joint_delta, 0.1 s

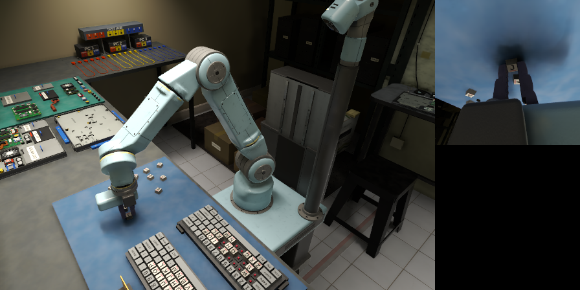R joints 16 21 11 110 -20 58 -99, 504 -61 881, -1 0 -100, 98 -18 -1, 15. Torso joints 376. Camera 672 555 1508, -52 -65 -56, -78 62 1

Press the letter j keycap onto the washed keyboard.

R500500500500500500500497
